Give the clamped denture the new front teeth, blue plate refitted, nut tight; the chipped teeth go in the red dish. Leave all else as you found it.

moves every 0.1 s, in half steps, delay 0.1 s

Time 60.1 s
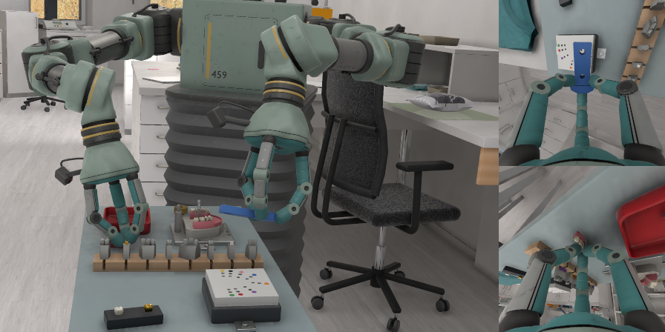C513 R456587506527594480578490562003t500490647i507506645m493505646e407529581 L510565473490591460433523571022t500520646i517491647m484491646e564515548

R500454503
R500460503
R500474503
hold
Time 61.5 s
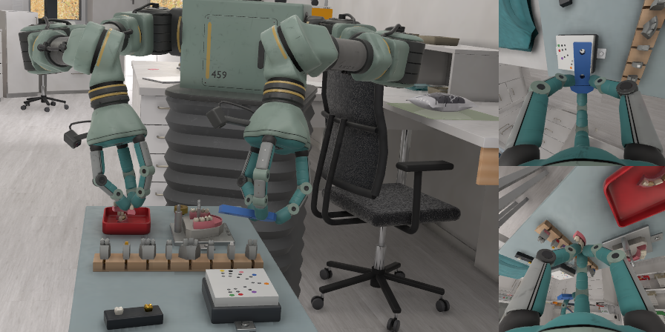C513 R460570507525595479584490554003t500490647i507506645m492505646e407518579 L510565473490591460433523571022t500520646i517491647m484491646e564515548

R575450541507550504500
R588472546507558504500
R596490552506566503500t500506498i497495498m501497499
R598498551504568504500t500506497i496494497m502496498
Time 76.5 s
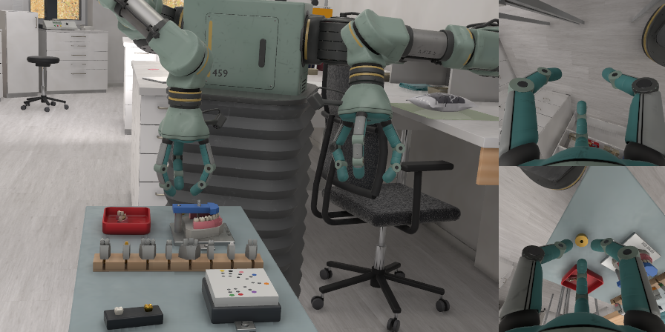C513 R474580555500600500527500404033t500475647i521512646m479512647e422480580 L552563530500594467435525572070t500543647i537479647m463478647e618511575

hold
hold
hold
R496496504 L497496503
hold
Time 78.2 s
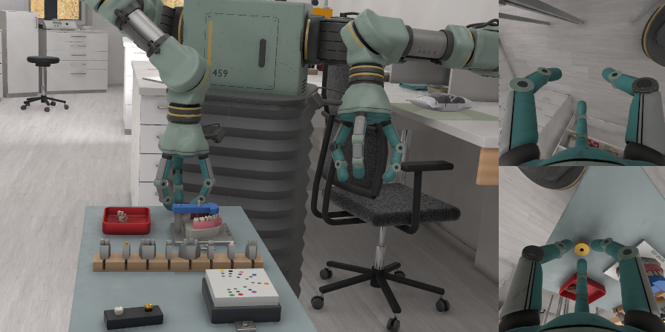C513 R474588555500600500527500404032t500476647i521512646m480512647e423486578 L552563530500594467435525572070t500543647i537479647m463478647e618511574

R498510504i496498500m505497499
Rt500506500i496498500m506497499
Ri496498500m505497499
Rt500502499i499499499m502499499
R499496501t500506497i493495496m508495496 L497498503
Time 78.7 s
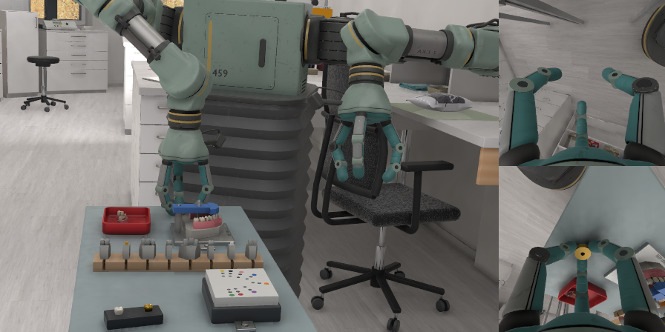C513 R474589555500600500527500404022t500482648i517510647m484510647e423487577 L552563530500594467435525572070t500543647i537479647m463478647e618511574

R499490501t500510494i487492492m514491492
R500474503t500513493i483491491m517489490
R498456504
R498448504
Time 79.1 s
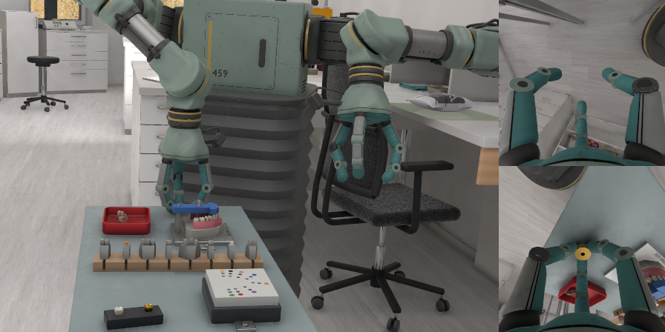C513 R474587555500600500527500404019t500483646i516509646m485509647e423485578 L552563530500594467435525572070t500543647i537479647m463478647e618511574

R498452504
R497466503i485491492m517491490
R499480501
hold
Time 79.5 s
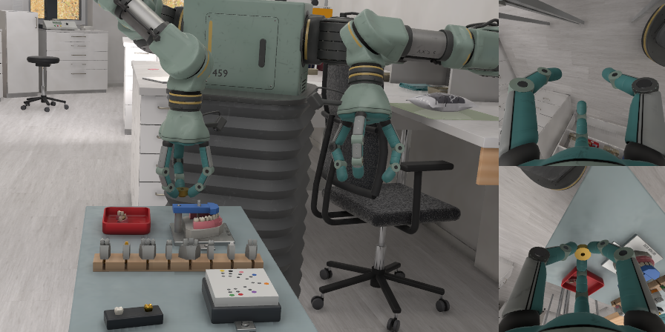C513 R474580555500600500527500404019t500483646i516509646m485509646e422480580 L552563530500594467435525572070t500543647i537479647m463478647e618511574

hold
hold
R498498504
R500490500
R503478492
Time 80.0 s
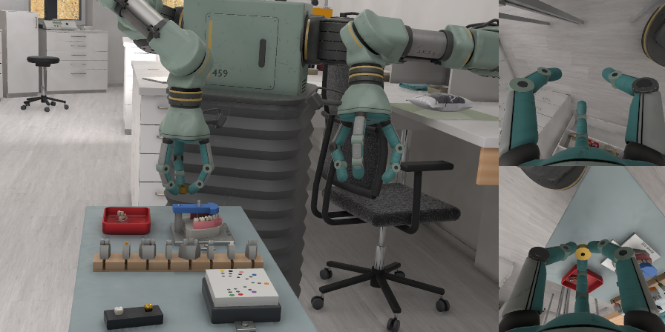C513 R474580555500600500527500404019t500483646i516509646m485509646e422480580 L552563530500594467435525572070t500543647i537479647m463478647e618511574

R508458473
R514438454i484493492m516490491
R520432434
R526442414
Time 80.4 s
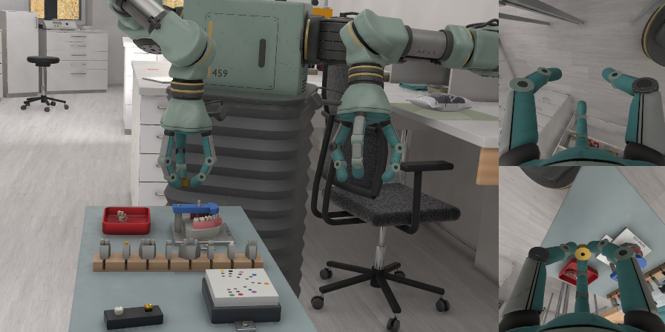C513 R477571548500600500527500404019t500483646i516509646m485509646e424477580 L552563530500594467435525572070t500543647i537479647m463478647e618511574

R529466406
R531488402
R528502416
R519506438
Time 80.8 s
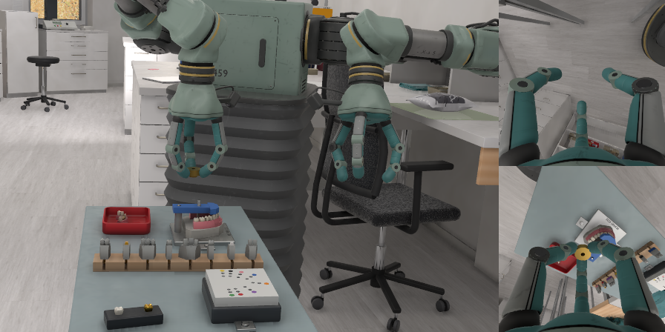C513 R481567533500600500527500404019t500483646i516510646m485509646e435482576 L552563530500594467435525572070t500543647i537479647m463478647e618511574

R509504463499500501500
hold
hold
hold
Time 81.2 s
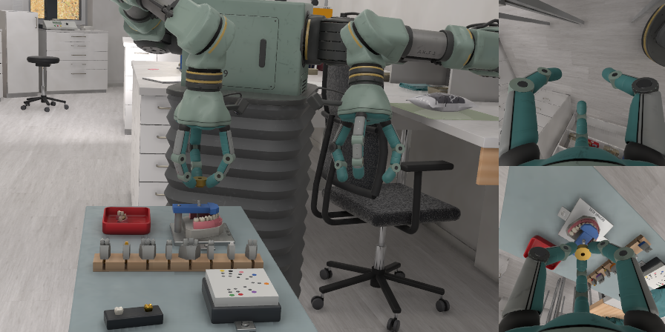C513 R484568526500600500527501404019t500483646i516510646m485508646e439485575 L552563530500594467435525572070t500543647i537479647m463478647e618511574

hold
hold
R500504503t500511495i485491492m517492490
R500512503499502499500
R500522503499504499500
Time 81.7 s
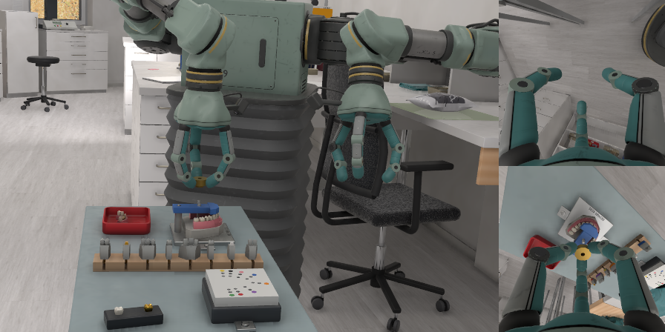C513 R484568526500600500527500404019t500483646i516510646m485509646e439485575 L552563530500594467435525572070t500543647i537479647m463478647e618511574

R499528501
R499528501500504500500
R499524501
R500516503
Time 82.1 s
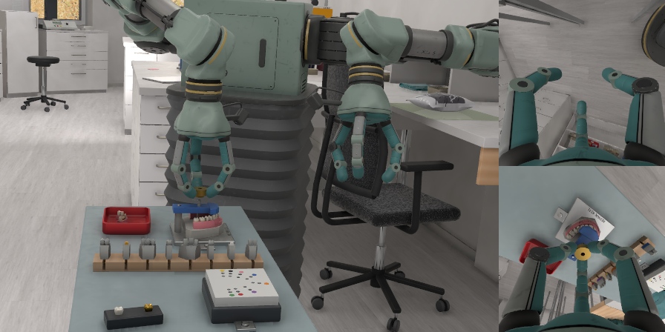C513 R484573525500600500525500403019t500483646i516509646m485509646e439488574 L552563530500594467435525572070t500543647i537479647m463478647e618511574

R498510504500508500500
R498502504499546499500
R500498503499590499500e513498499
R500498503500624500500
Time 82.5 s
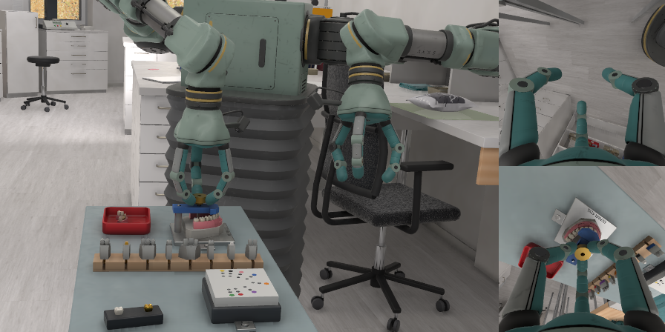C513 R484575525500600500502500400019t500483646i517508646m486510646e439489574 L552563530500594467435525572070t500543647i537479647m463478647e618511574

R500498503500634500500i483495492m515489491
R500498503500638500500
R501498501499638499500
R501498501499638499500
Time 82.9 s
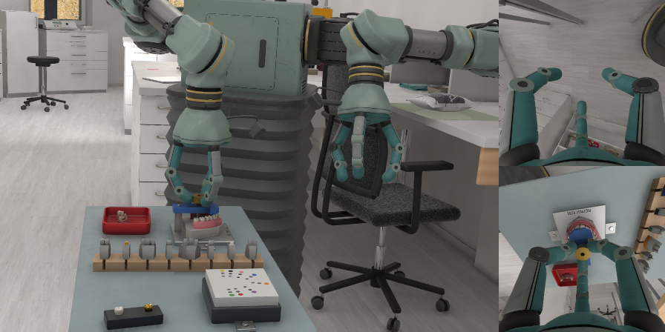C513 R484575525500600500435500424019t500483646i516508646m486510646e441487574 L552563530500594467435525572070t500543647i537479647m463478647e618511574

R499498501497638500500e504508496
R499498501500638500500
R499498501500638500500
R499498501500638500500
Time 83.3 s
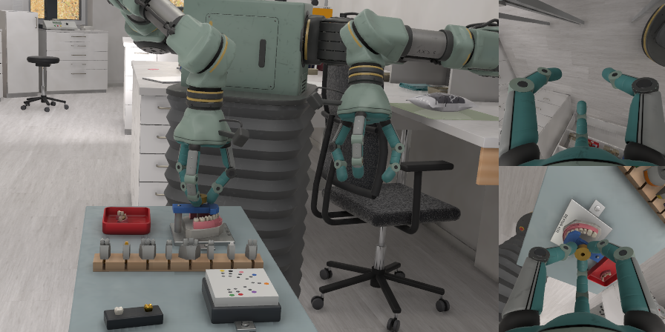C513 R484575525500600500400500497019t500483646i516509646m485509646e441487574 L552563530500594467435525572070t500543647i537479647m463478647e618511574

R499498501499638501500e503510497
R499498501499638499500
R497498500499638499500
R496498501499638499500
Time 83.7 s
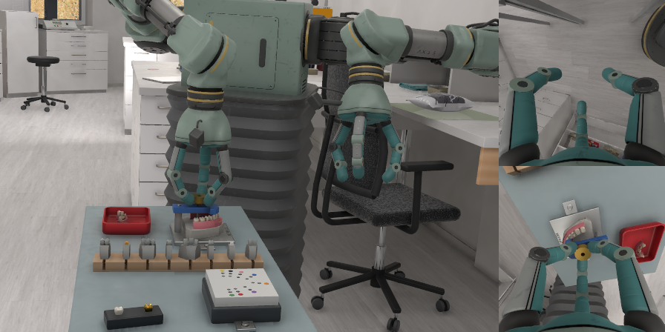C513 R484575525500600500431500572019t500483646i516509646m485509646e441488574 L552563530500594467435525572070t500543647i537479647m463478647e618511574

R497498503500638500500e506508497
R497498503500638500500i483495492m516489491
R497498503500638500500
R497498503500638500500
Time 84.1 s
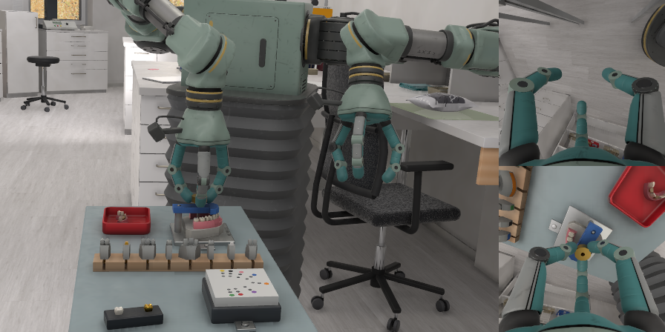C513 R484575525500600500507500600019t500483646i516509646m485509646e441487574 L552563530500594467435525572070t500543647i537479647m463478647e618511574

R497498503500638500500e503508497
R497498503500638500500e497514497
R498498504499638499500
R497498506499638501500
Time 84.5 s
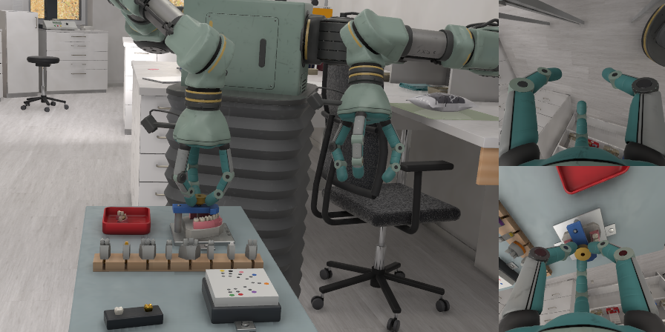C513 R484575525500600500579500562019t500483646i516510646m485509646e441488574 L552563530500594467435525572070t500543647i537479647m463478647e618511574

R498498504499638501500
R498498504500638500500e503508497
R498498504499638499500
R498498504499638499500
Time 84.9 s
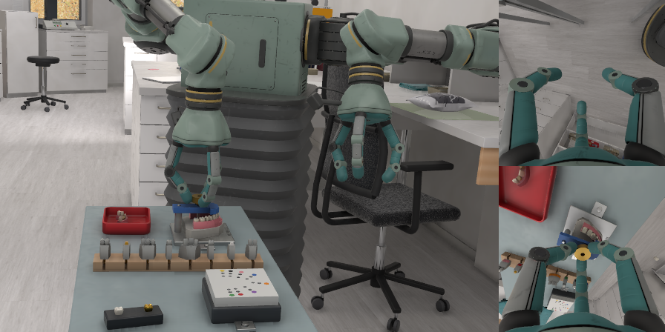C513 R484575525500600500596500473019t500483646i515510646m484508646e441487574 L552563530500594467435525572070t500543647i537479647m463478647e618511574

R498498504499630499500i484493492m517492491
R498498504500592500500
R498498504500548500500
hold
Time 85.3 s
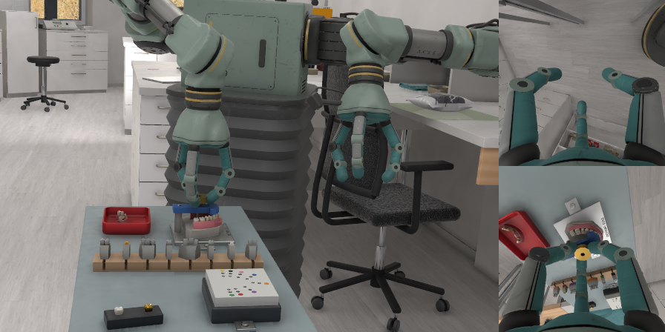C513 R484576525500600500565500424019t500483646i515510646m485509646e442486574 L552563530500594467435525572070t500543647i537479647m463478647e618511574

hold
hold
R499498501500498500500t500509496i488494494m513493493
R499498501500490500500t500503499i496498498m505498498
R500498503500452500500t500499500i501500500m499500500
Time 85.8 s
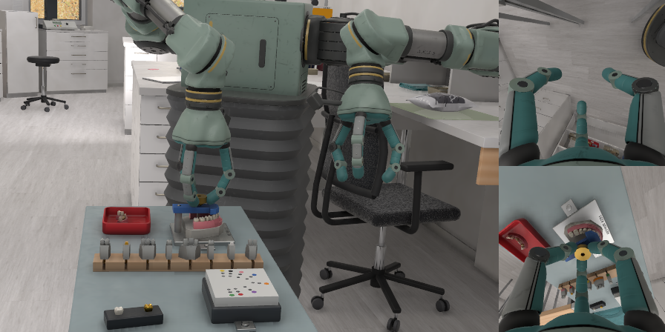C513 R484576525500600500563500422020t500483646i516510646m485508646e442486574 L552563530500594467435525572070t500543647i537479647m463478647e618511574

R498498504500408500500t500498500i502501500m498501500
R498498504500376500500t500497500i503502500m498502500
R498498504500364500500t500496500i504502500m497503500
R500496503500362500500
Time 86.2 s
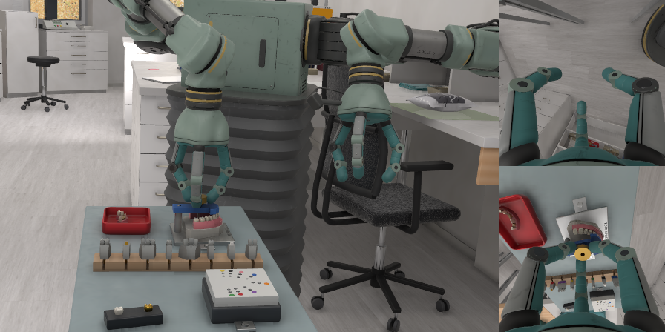C513 R484576525500600500594500466026t500480646i518512646m481510647e441487574 L552563530500594467435525572070t500543647i537479647m463478647e618511574

R497496503500362500500t500497500i501500500m498502500
R500496503500362500500i501500500
R497498503500362500500m499501500
R500498503500362500500t500499500
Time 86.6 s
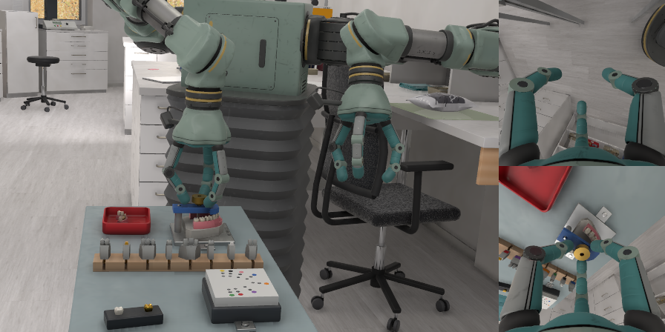C513 R484575525500600500588500547031t500477647i520512646m480512647e439489574 L552563530500594467435525572070t500543647i537479647m463478647e618511574

R497498503500364500500
R498496504500364500500i501500501
R497496503500362500500
R500496503500362500500
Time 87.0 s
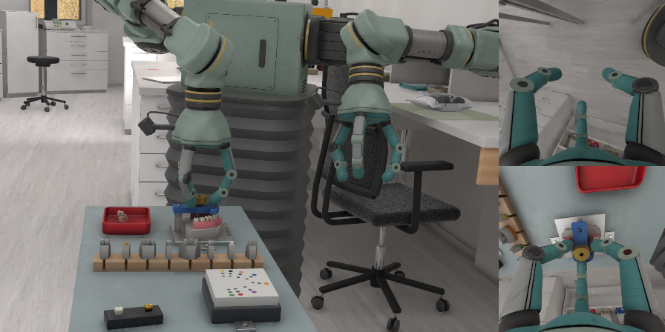C513 R484575525500600500525500597033t500476647i521513646m479512647e438490573 L552563530500594467435525572070t500543647i537479647m463478647e618511574

R500498503499362501500
R500498503499362501500
R498498504500362500500
R498496504501362501500
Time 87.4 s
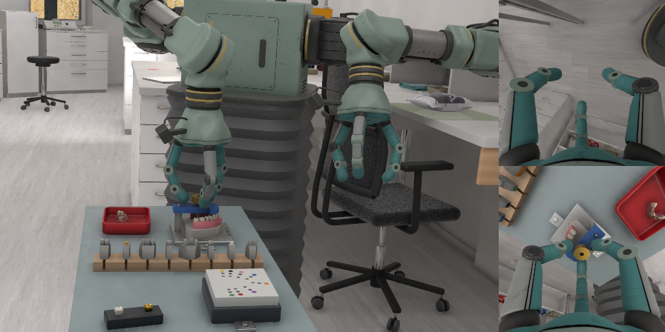C513 R484575525500600500444500583033t500476647i522513647m479512647e438491573 L552563530500594467435525572070t500543647i537479647m463478647e618511574

R497496503500364500500
R497496503500364500500
R497498503500362500500
R498498504500362500500
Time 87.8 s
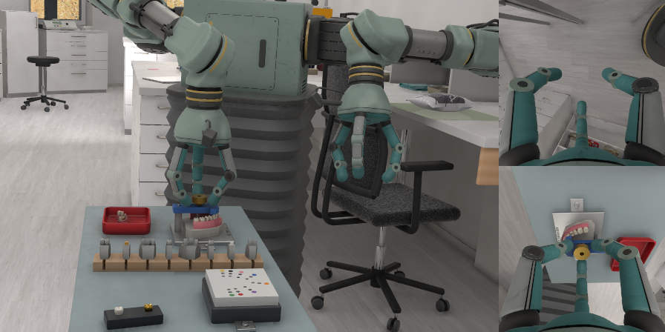C513 R484575525500600500401500515033t500476647i522513647m479512647e437492573 L552563530500594467435525572070t500543647i537479647m463478647e618511574

R500498503500362500500
R500496503500362500500
R499496501500362500500
R499496501500362500500
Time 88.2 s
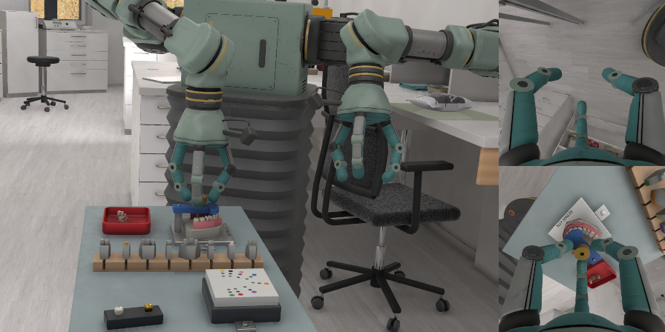C513 R484575525500600500423500436033t500476647i522513647m479512647e437493573 L552563530500594467435525572070t500543647i537479647m463478647e618511574

R497498503500364500500t500504500i496497500m504498500
R498498504500364500500t500505500i495497500
R498498504501370501500t500505500i495497500m505498500
R498498504500408500500t500505500i495497500m505497500
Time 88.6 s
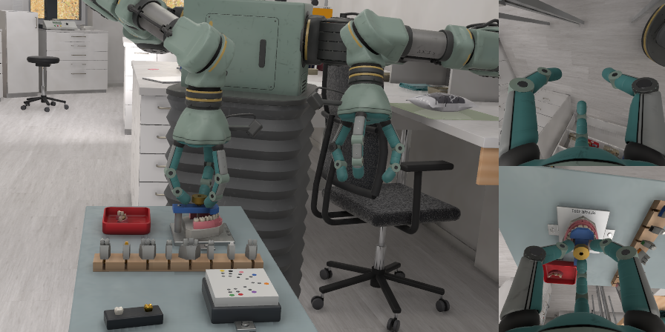C513 R484575525500600500495500400026t500479647i518510647m482511647e436493573 L552563530500594467435525572070t500543647i537479647m463478647e618511574

R500496503500460500500t500499500i495497500m505497500
R500496503500532500500t500499500i497498500m500500499
R500498503500588500500t500506497i493496496m507497496
R498498504500624500500t500512495i487493492m513493492
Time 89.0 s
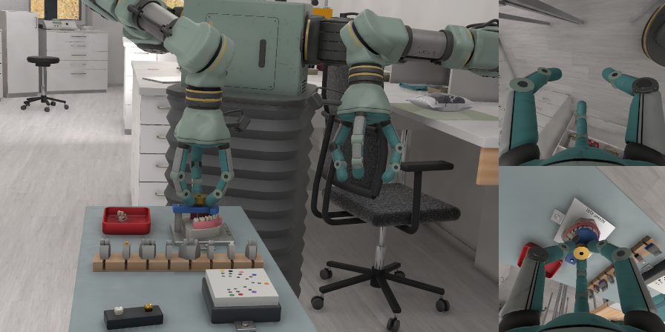C513 R484575525500600500511500401023t500479647i516508648m483510647e437493573 L552563530500594467435525572070t500543647i537479647m463478647e618511574

R497498503499636499500t500513495i485493491m515490492
R497496503497638500500t500510496i487494493m513491493e508494500
R497496503500638500500t500511495i486494492m514490492
R498496504500638500500t500512495i484494492m515489492
